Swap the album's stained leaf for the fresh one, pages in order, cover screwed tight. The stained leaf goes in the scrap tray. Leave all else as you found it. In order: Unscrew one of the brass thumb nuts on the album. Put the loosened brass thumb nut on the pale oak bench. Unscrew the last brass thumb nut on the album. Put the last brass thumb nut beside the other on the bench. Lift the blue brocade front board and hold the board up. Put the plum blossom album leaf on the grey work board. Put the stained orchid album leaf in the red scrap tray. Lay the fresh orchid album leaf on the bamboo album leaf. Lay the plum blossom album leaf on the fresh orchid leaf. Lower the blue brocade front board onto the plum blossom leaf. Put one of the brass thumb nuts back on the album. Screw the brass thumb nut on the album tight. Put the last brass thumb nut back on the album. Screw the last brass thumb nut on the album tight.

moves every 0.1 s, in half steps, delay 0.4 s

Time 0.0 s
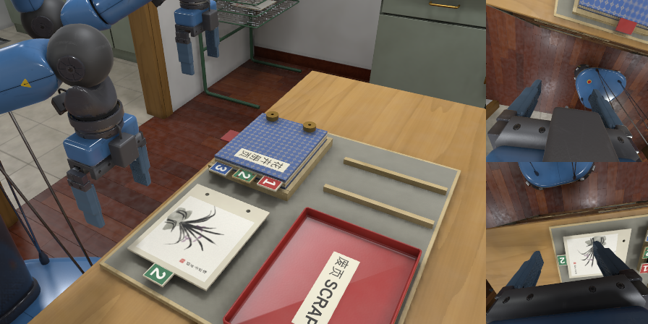C537 R450612373500600500548500587094e371565374 L472606483500600500452500412094e398572471

hold
B501502500
B505509499
B511518498
B517527497
B521535496
B525542495
B529548494
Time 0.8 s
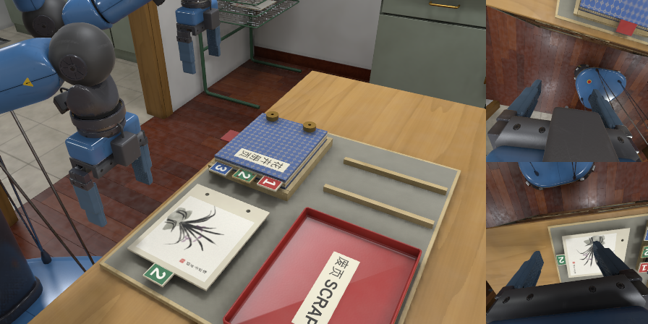C537 R453611375500600500549500587094e375565376 L475605485501600500452501412094e401572473

B531552494
B533554494
B534556493
B535557493
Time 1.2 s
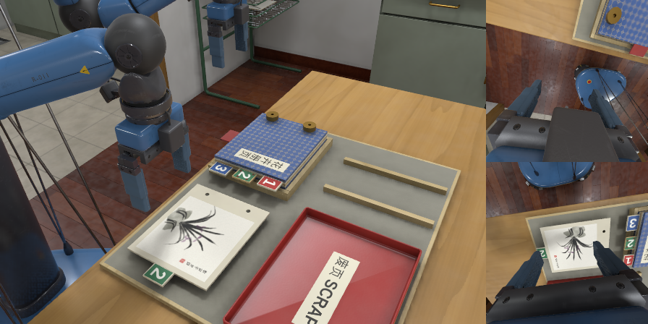C537 R471612384500600500550500587094e392565386 L495606494500600500451500413094e420572482

B534556493
B533554494
B530550494
B527545495
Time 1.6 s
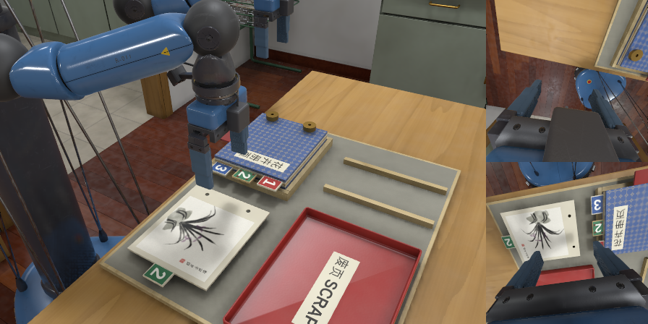C537 R495612396500600500552500586094e416565399 L521606505500600500449500414094e446572495

B523539495
B519532496
B515524497
B510516499
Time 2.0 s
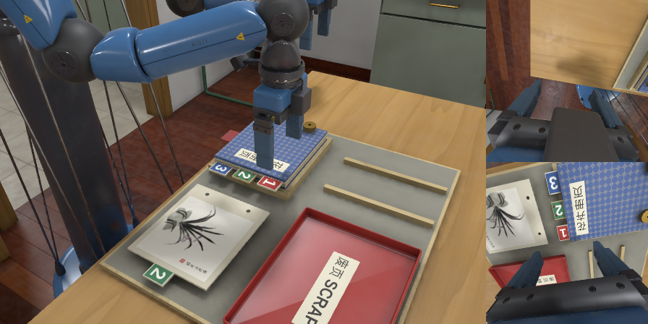C537 R517612406500600500553500585094e438565411 L546606515500600500447500415094e470572506

B504507499
hold
hold
hold
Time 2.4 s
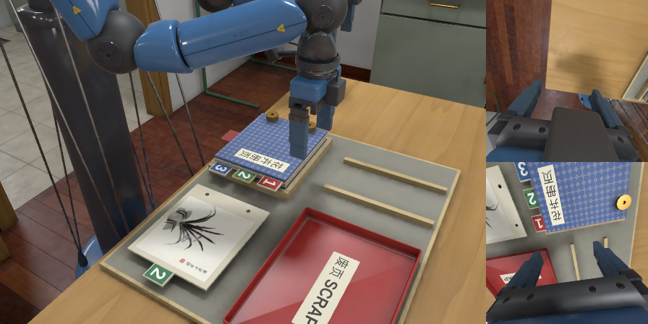C537 R529612411499600500554500584094e450565417 L558606520500600500446500416094e482572512

hold
hold
R492502493500490500460 L499506487500518500460 B500500500
R476502478500480500460 L488506468500540500460
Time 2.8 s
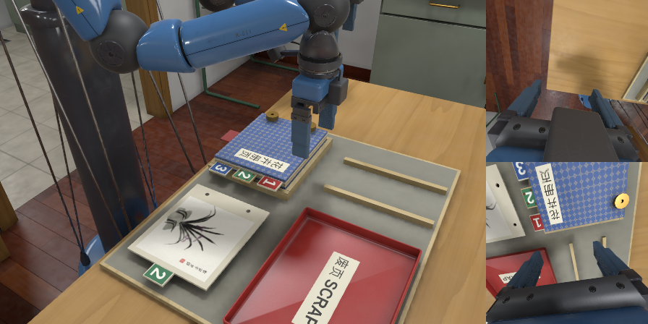C537 R528611411500600500554500584094e449565417 L557605519500600500446500416094e482572512

R453500459500464500460 L477504442500568500460
R437500445500448500460 L469502422500592500500
R429502437500440500500 L468506413500604500464
R428504435500438500500 L470508414500606500500
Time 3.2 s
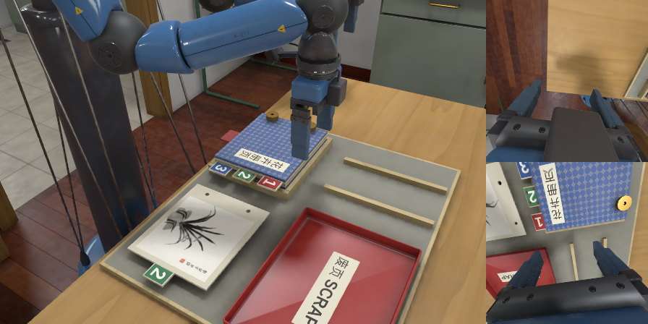C537 R526612409500600500548500588085e447566416 L557607516500600500435500424094e481573511

R428504435500436500500 L471510417497606501500
R428504435499436502500 L471510417497606501500
R426504436497436501500 L470510414500606500500
R426504436498436499500 L470508414500606500500
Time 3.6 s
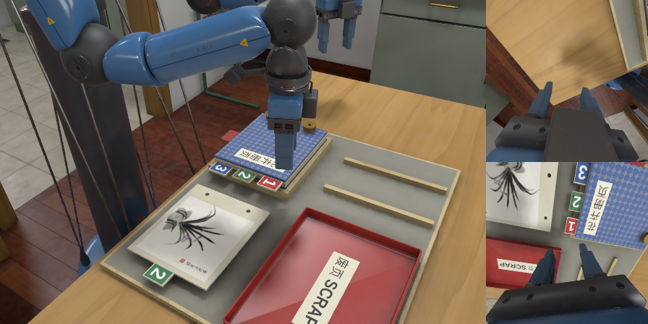C537 R511612396500600500507500600045e435570414 L550608498500600501401500489054e475573510

R426504434500436500500 L470508414497606501500
R429504433499438502500 L470508414497606501500
R430504436497438501500 L472510415498606499500
R434502441497442501500 L472510415498606499500
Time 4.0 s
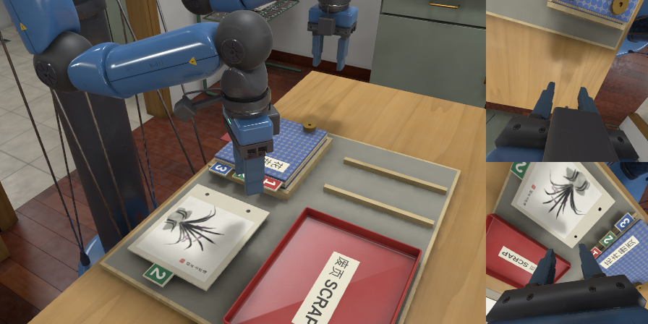C537 R495613382500600500460500591045e424572414 L544610479500600501424500565046e473573509

R452502457499456502500 L472508415499606502500
R470502472499472502500 L472506419499600502500
R486500486 L478506439498578499500
R495500496500496500500 L487504459498552499500
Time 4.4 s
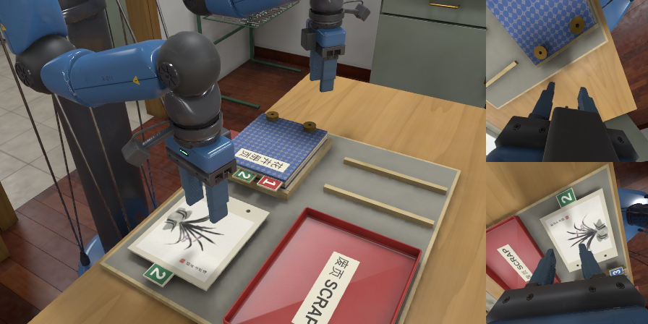C537 R480614368500600500423500564045e418573415 L537612461500600500494500600046e475573507

L494502481497526501500
hold
L500500500
hold
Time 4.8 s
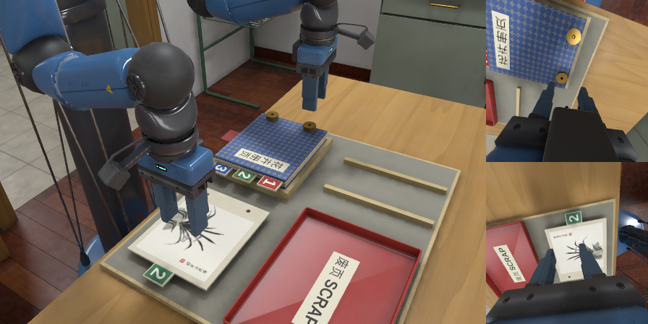C537 R476614364500600500416500553045e417573415 L533614447500600501552499586046e478573503

L500500500
R500510500e500510500 L500510500e500510500
R500524500e500526500 L500524500e500524500
R500532500e500536500 L499532502e500536500
R500530500e500534500 L500530500e500534500
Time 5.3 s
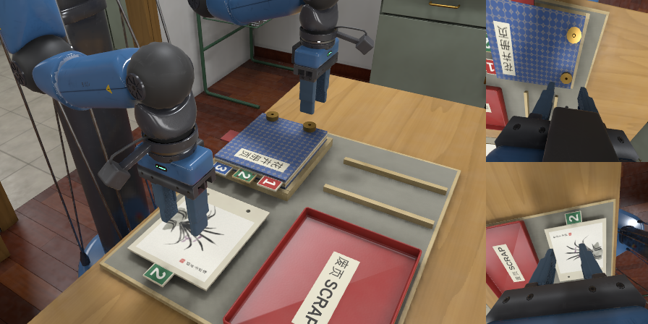C537 R476614364500600500415500553045e417573415 L532614446500600499555501584046e478573502

R500518500e500520500 L500518500e501520498
hold
hold
hold
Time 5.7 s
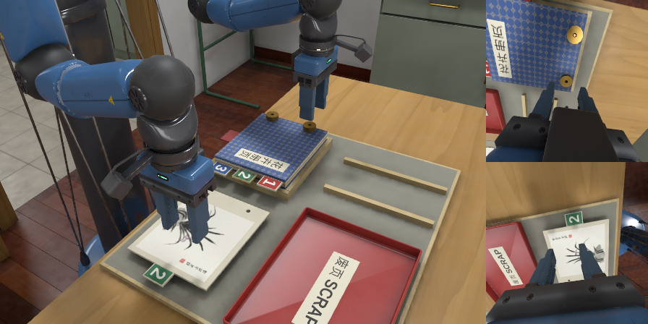C537 R476620364500600500415500553045e417579415 L532620446500600499554501584046e478579502

hold
L496514500503502499500
L491528501
L493532502500502500500
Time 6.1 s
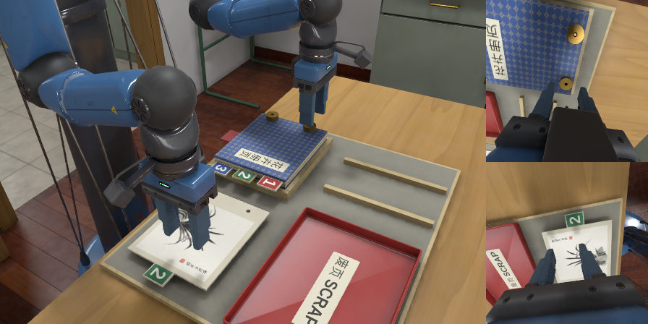C537 R476621364500600500415500553045e417580415 L532621446500600499554501584046e479580502

L497526501
L497516501
L500506500
L500502500
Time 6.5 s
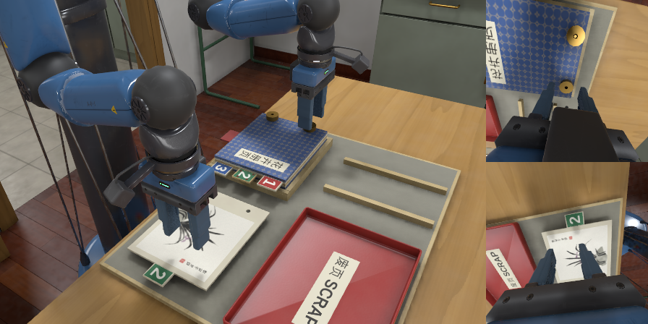C537 R476621364500600500415500553045e417580415 L531625446500600501555500583046e477580503

hold
L500500500500500500460
L500498500500500500460
L500498500500500500460
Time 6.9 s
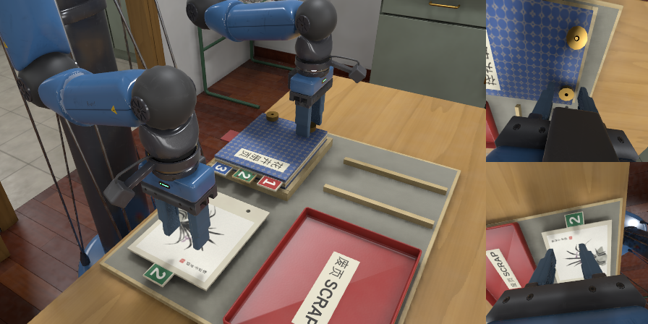C537 R476621364500600500415500553045e417580415 L531628446500600500556500583046e477580504

L500500500
hold
L500500500500500500467
hold
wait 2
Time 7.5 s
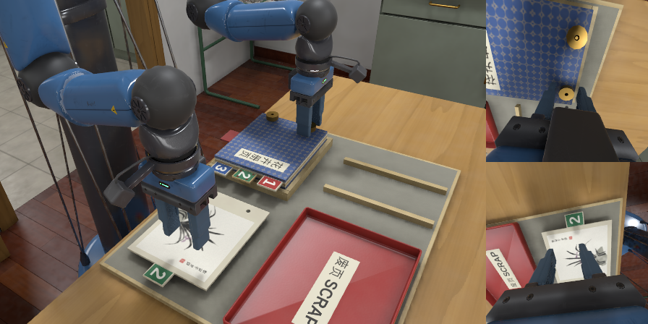C537 R476621364500600500415500553045e417580415 L531628446500600500556500583028e477580504

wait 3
L500500500500450500500
L500500500501400498500
L500500500501384498500
L500500500500382500500
L500500500500380500500
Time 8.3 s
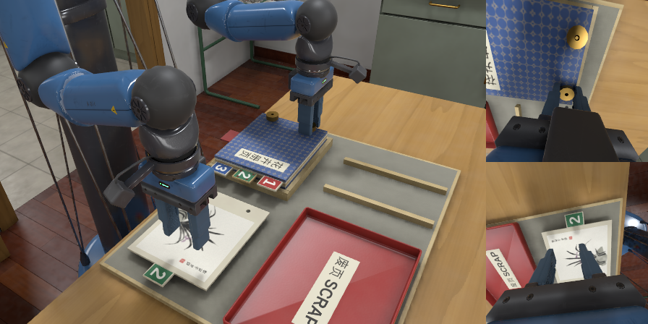C537 R476621364500600500415500553045e417580415 L531628446500600500543500590027e477580504

L499500502500382500500
L499500502500382500500
L499500502500382500500
L499500502500382500500
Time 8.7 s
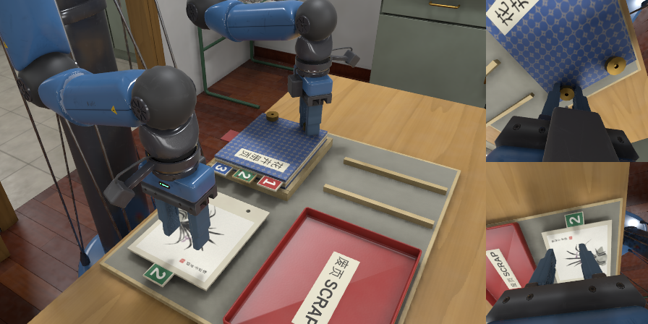C537 R476621364500600500415500553045e417580415 L531628446500600500457500590027e477580504

L499500502500382500500
L499500502501380498500
L500500500501380498500
L500500500500382500500
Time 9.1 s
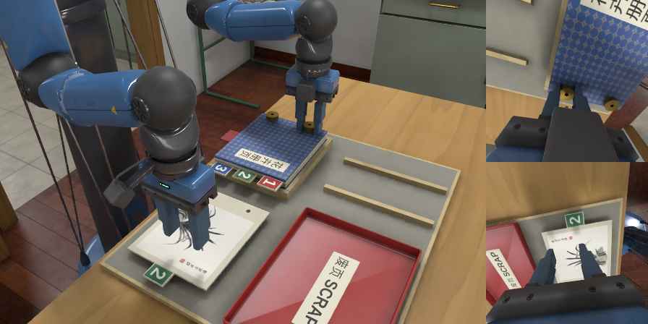C537 R476621364500600500416500553045e417580415 L531628446500600500403500523027e477580504

L499500502500382500500
L499500502501382498500
L499500502501382498500
L498500499500380500500
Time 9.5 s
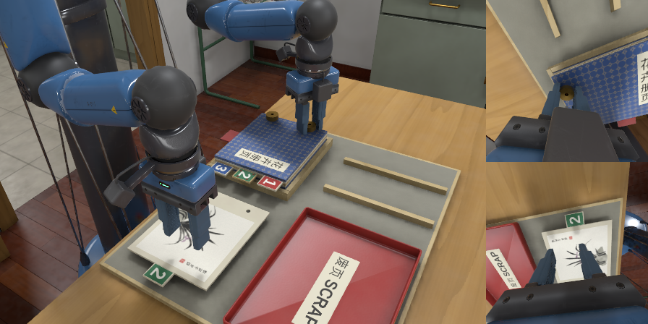C537 R476621364500600500415500553045e417580415 L531628446500600500422500438027e477580504

L498500499500380500500
L498500499500382500500
L498500499500382500500
R500500500 L498500499500382500500
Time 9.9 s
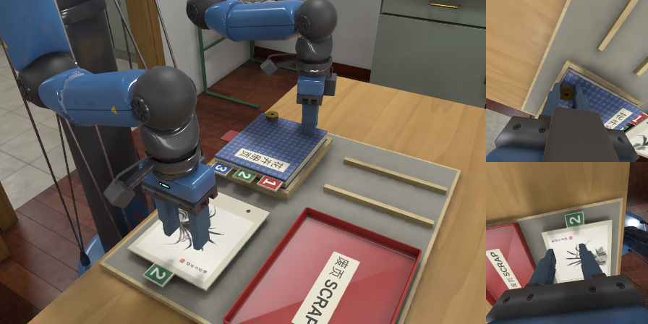C537 R476621364500600500415500553045e417580415 L531628446500600500500500400027e477580504

L498500499501382498500
L498500499501382498500
L498500499498382499500
L500500500498382499500
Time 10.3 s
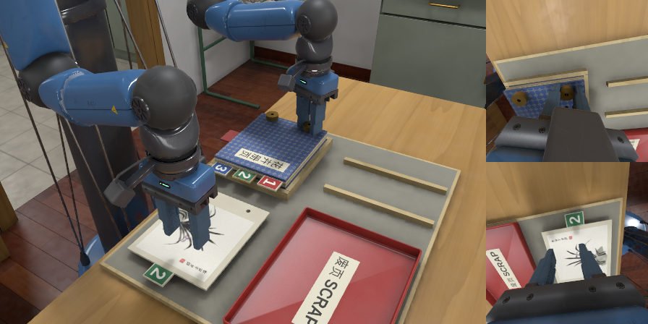C537 R476621364500600500415500553045e417580415 L531628446500600500578500437027e477580504

L500500500500388500500
L500500500500430500500
hold
L501500498500496500500
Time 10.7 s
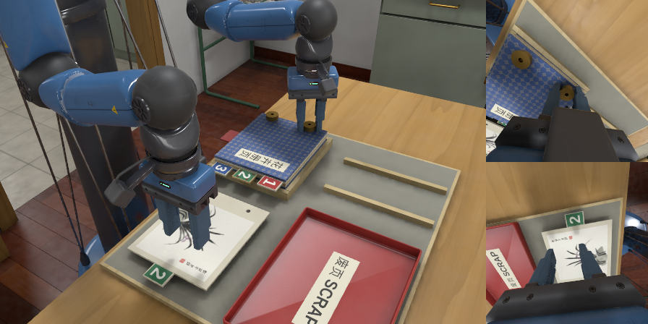C537 R476621364500600500415500553045e417580415 L531628446500600500598500521027e477580504

hold
hold
L500500500501500498510
hold
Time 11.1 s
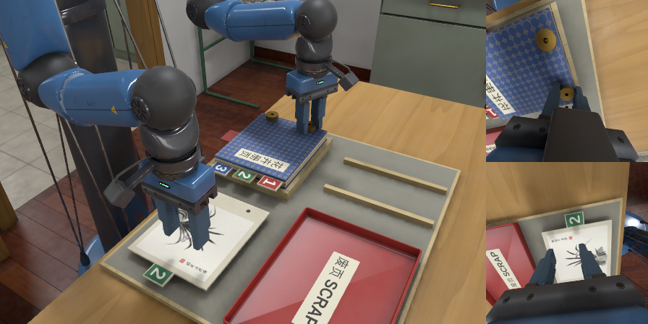C537 R476621364500600500415500553045e417580415 L531628446500600500586500550027e477580504

hold
hold
hold
hold
L500498500500508500500
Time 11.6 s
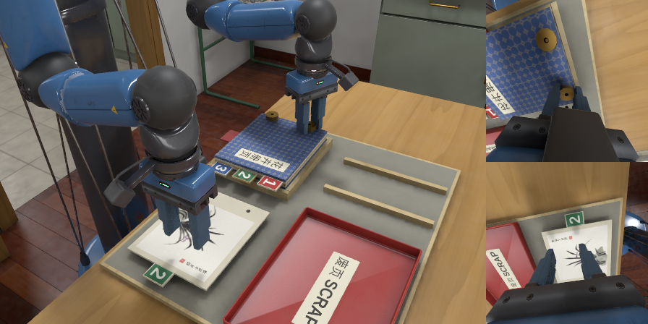C537 R476621364500600500415500553045e417580415 L531628446500600500586500550027e477580504

L500498500500548500500
L500500500500590500500
L500500500500608500500
L500500500500612500500
